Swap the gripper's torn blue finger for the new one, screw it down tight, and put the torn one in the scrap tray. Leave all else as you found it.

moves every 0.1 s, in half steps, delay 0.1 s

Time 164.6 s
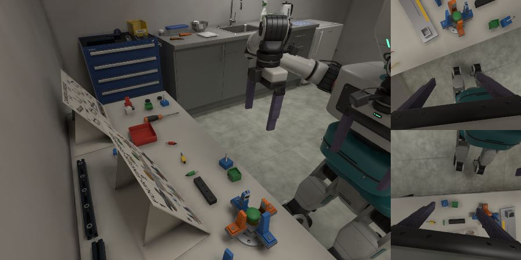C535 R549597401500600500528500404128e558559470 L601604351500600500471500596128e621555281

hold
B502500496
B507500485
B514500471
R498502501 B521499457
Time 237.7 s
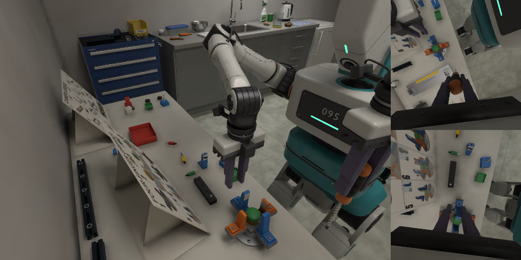C535 R522628361500600500588500547026e516544434 L573587321500600500596500528030e639531285

R434560547
R445564538
R463560527
R484548512
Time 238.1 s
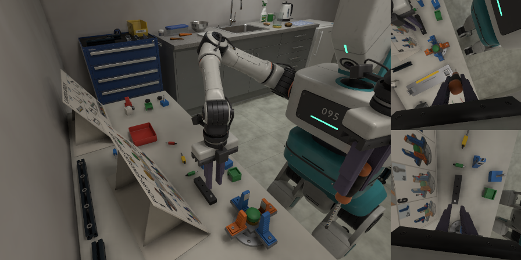C535 R511640369500600500588500548026e512550440 L573587321500600500596500528030e639530285

R495530503
R500512500
R500504500
hold
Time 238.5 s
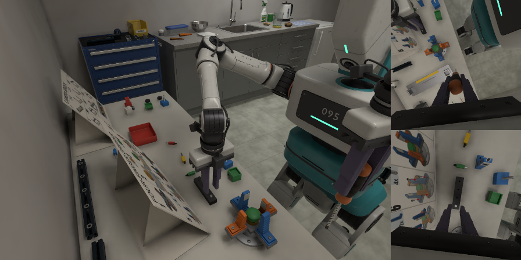C535 R510646370500600500588500548026e511553440 L573587321500600500596500528030e638530285

hold
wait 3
R501518498
R501536498500498500500
R500542500
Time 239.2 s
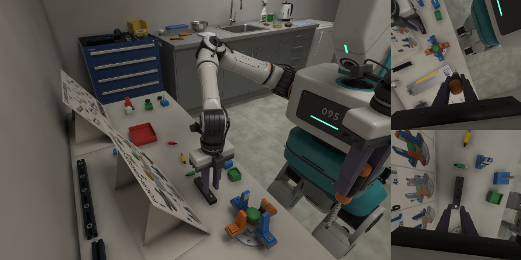C535 R510649370500600500588500548026e510555439 L573587321500600500596500528030e638530285

R500534500
R500518500
R500506500
hold
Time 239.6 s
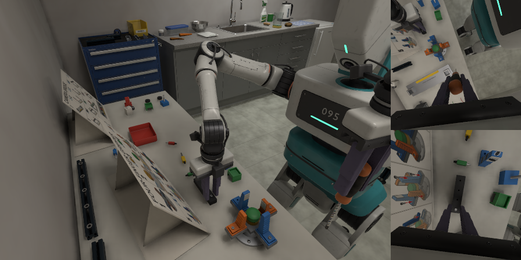C535 R510655370500600500588500548026e509557438 L573587321500600500596500528030e638530285

R500500500498500499474
hold
R500500500500500500500
hold
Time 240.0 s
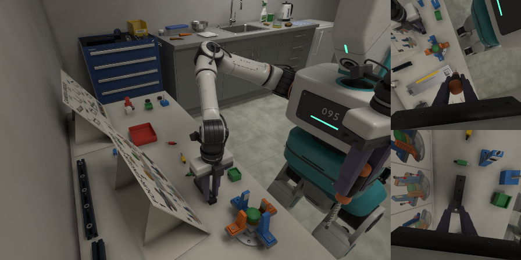C535 R510655370500600500588500548013e509557439 L573587321500600500596500528030e638530285

hold
R500500500
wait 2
R500480500
R502456499
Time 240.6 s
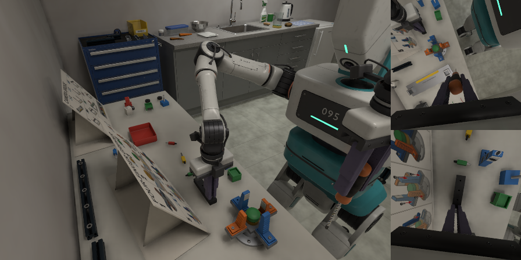C535 R510654370500600500588500548008e509557439 L573587321500600500596500528030e638530285

R517430491
R534414483
R559418472
R575434464
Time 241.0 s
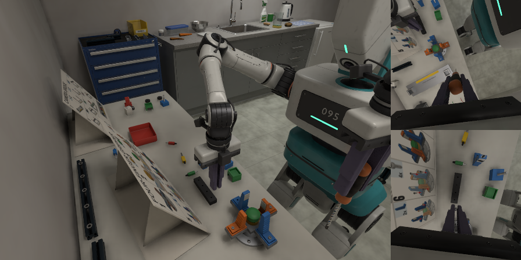C535 R515638367500600499588501548008e512551440 L573587321500600500596500528030e638530285

R571460465
R554488472
R532514484
R512528493e500504485
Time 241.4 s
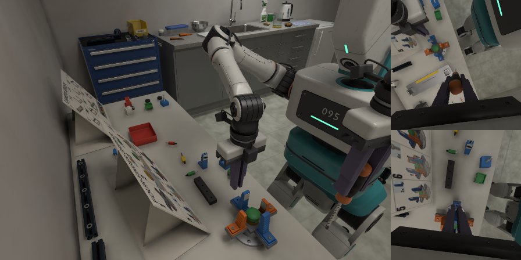C535 R529632360500600500588500548008e516544432 L573587321500600500596500528030e638530285

R502522499
R500510500
hold
R500500500
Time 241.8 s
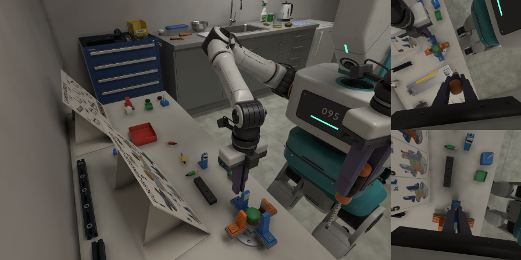C535 R530635359500600500588500548008e516545430 L573587321500600500596500528030e638530285

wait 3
R500518500
R501534498
R500536500
R500530500
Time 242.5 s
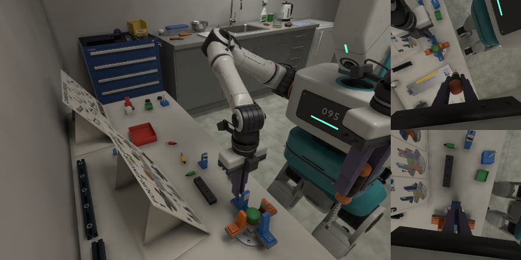C535 R530640359500600500588500548008e515547428 L573587321500600500596500528030e638530285

R500524500
R500518500
hold
R498502499
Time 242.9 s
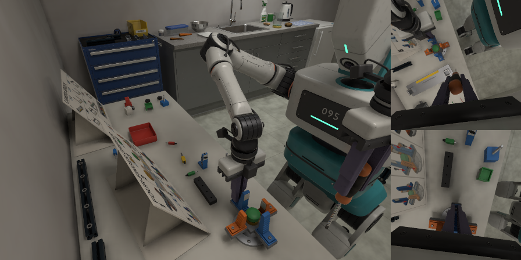C535 R530645359500600500588500548008e515549427 L573587321500600500596500528030e638530285

hold
hold
R498500499500500500528
hold
hold
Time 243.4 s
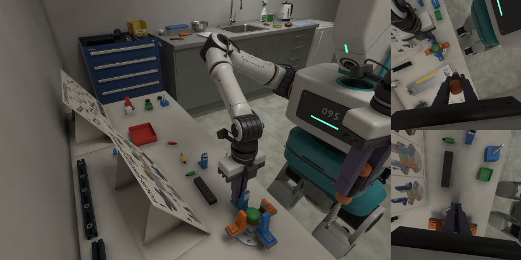C535 R530645359500600500588500548008e515549427 L573587321500600500596500528030e638530285

hold
hold
hold
R499490504 L497492503
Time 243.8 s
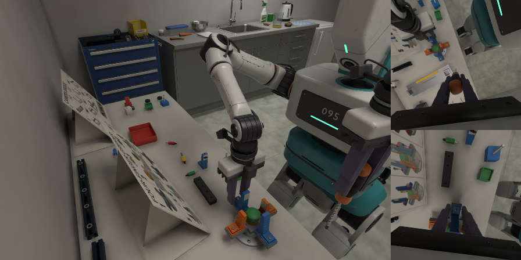C535 R530645359500600500588500548036e515549427 L573587321500600500596500528030e638530285

R496474507 L489476509
R491460516500500500504 L477458520
R488456526 L463444535
R478464546500500500508 L448438547
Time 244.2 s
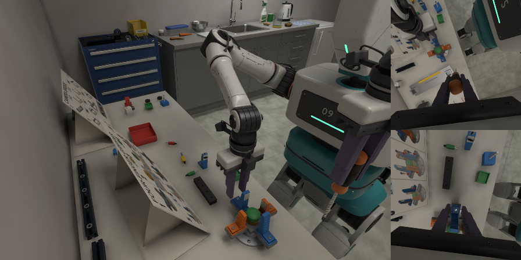C535 R528639362500600500588500548036e515547431 L569581324500600500596500528030e636528288

R467478569 L437438558
R457490587500500500506 L426446566
R453498595 L423458569
R452502598502500501504 L421480570
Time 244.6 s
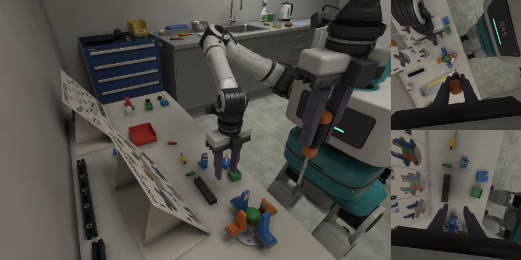C535 R519634380500600499588501548048e514547454 L553567339500600500596500528030e616520305

R454504599e512520600 L418504572
R455506595e518524595 L424532567
R457506587e519530585 L435560558
R466504573e515534567 L448582543
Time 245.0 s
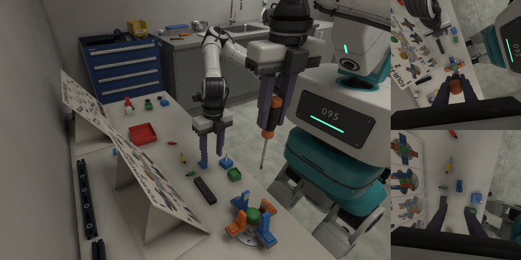C535 R510635399500600499588501548052e517551471 L538571353500600500596500528030e603522317

R474502551e509536548 L462598530
R485502529e503528526 L476602518
R494502513 L489598509e484518489
L497582503e488514490
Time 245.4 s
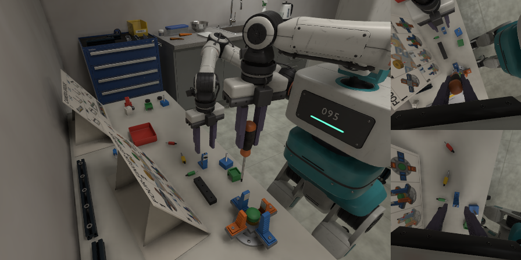C535 R506636409500600499588500548052e519559483 L530595359500600500596500528030e594528319

L499558502e492510491
L500534500
L501514498
L500504500
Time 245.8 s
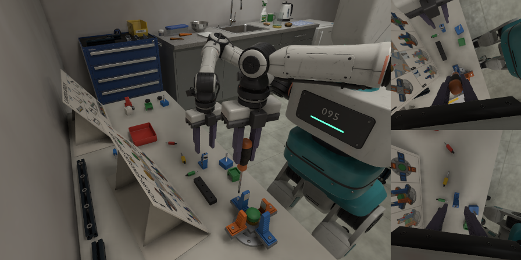C535 R506636409500600500588500548052e519559483 L530604359500600500596500528030e593530318

L500500500
hold
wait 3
L498506499
L498514499
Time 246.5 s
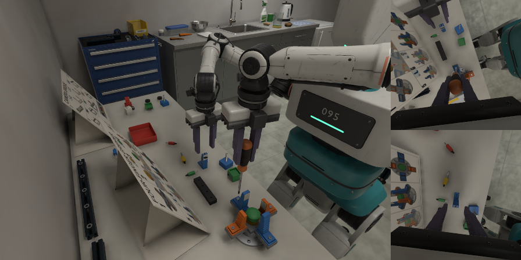C535 R506636409500600500588500548052e519559483 L530604359500600500596500528030e593530317

L498518501
L500518500
L502516501
L500514500
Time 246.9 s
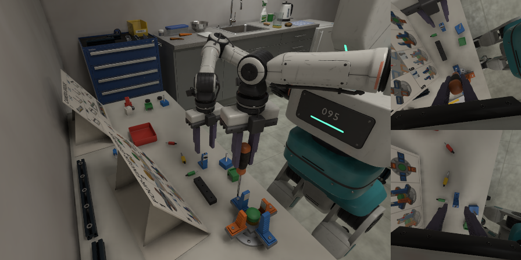C535 R506636409500600500588500548052e519559483 L530608359500600500596500528030e592531317

L500514500
L500516500500508500500
L500510500500548500500
L500508500500592500500
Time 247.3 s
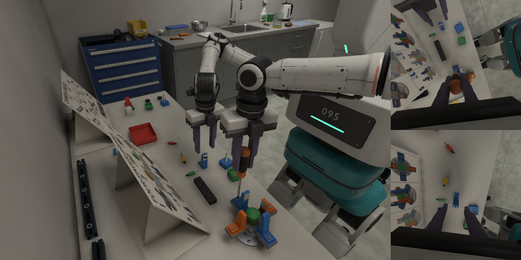C535 R506636409499600500588501548052e519559483 L530610359500600500598500521030e591533316

L501508498500612500500
L501508498502614501500
L501508498502614501500
L501508498500616500500
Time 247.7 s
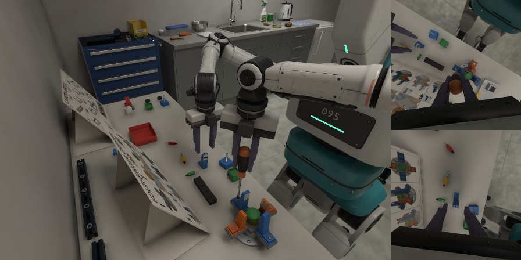C535 R506636409499600500588501548052e519559483 L530610359500600500582500442030e588539311

L501508498500616500500
L499508498502614501500e491526483
L499508498502614501500
L499508498500616500500
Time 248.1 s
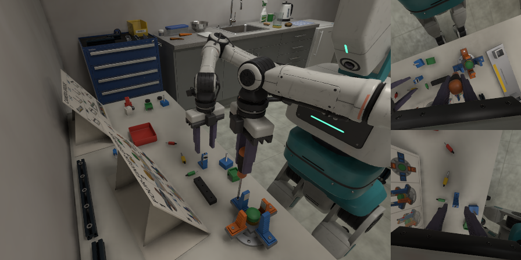C535 R506636409500600500588500548052e519559483 L531610359500600500519500402030e586544308

L498508499500616500500
L497508497502614501500
L497508497502614501500
L496508499502616501500
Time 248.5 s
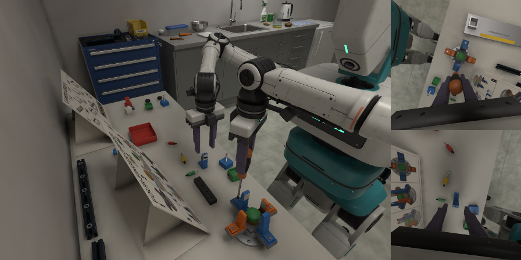C535 R506636409500600500588500548052e519559483 L531610358500600500429500430030e583551305

L496508499500616500500e492522493
L498508501500614500500e493520496
L498508501500614500500e493522496
L496508501500616500500e490526497
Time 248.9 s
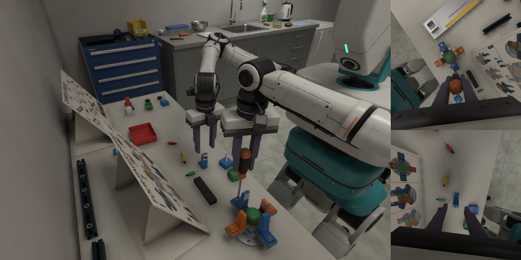C535 R506636409500600500588500548052e519559483 L530610358500600499400500509030e581555305

L496508501502616501500e491524495
L498508501502616501500
L498508501500614500500
L498508501500614500500e496514499
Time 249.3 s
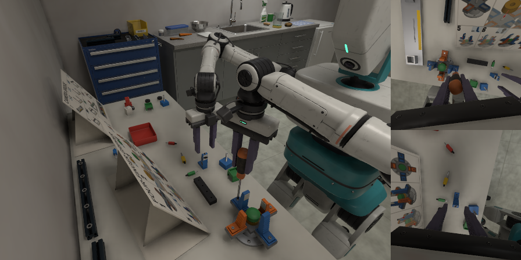C535 R506636409499600500588501548052e519559483 L530610358500600500435500576030e580558304

L498508501500616500500e502498499
L499508502500608500500e500500500
L499508502500566500500e498506499
R498500499 L500508500500524500500
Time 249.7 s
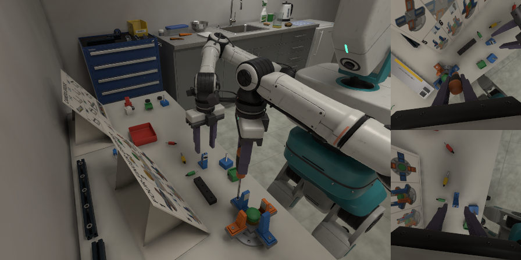C535 R506636409500600500588500548052e519559483 L530610359500600500519500598030e579559305

hold
hold
L498498499
L498488499500492500500
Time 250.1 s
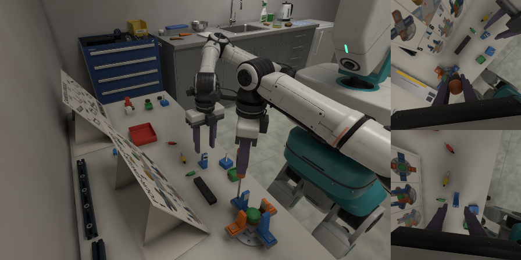C535 R506636409500600500588500548052e519559483 L530610359500600500524500597030e579559305

L500486500500450500500
L500494500500406500500
L501500498500388500500
L501500498502386501500
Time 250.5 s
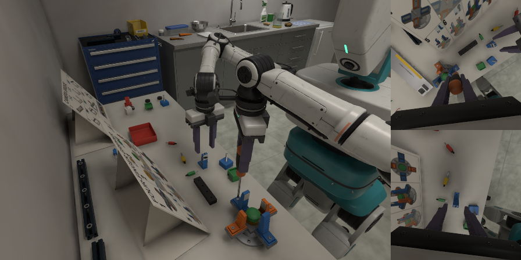C535 R506636409500600500588500548052e519559483 L530609359500600500487500599030e580557305

L501498498500386500500e513476500
L501498498500384500500
L502500501500384500500
L502500499502384501500
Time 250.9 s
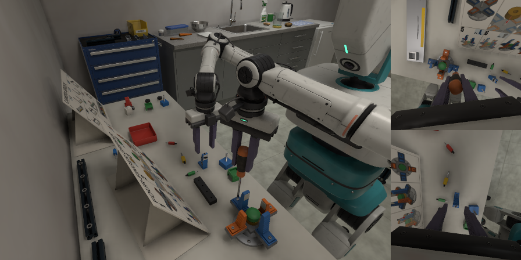C535 R506636409500600500588500548052e519559483 L530609358500600500415500553030e582553305

L502498499500384500500
L502498501500386500500e512470508
L501500502500386500500
L502500501500384500500
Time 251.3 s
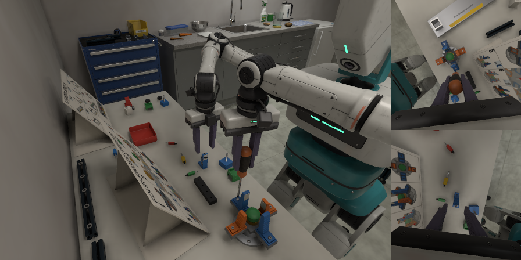C535 R506636409500600500588500548052e519559483 L530609358500600500405500468030e584547306

L502500501500384500500
L501500502500384500500
L501500502500384500500e516468517
L499500502500386500500
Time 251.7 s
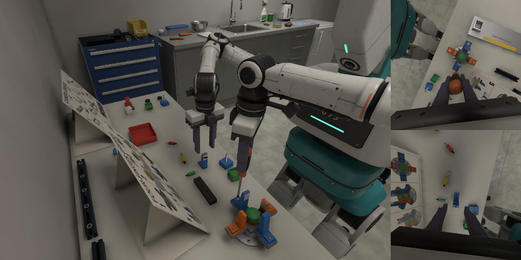C535 R506636409500600500588500548052e519559483 L530609359500600500466500406030e586542308

L499498502500386500500
L499498502500384500500
L499500502500384500500
L499500502500384500500e516468530
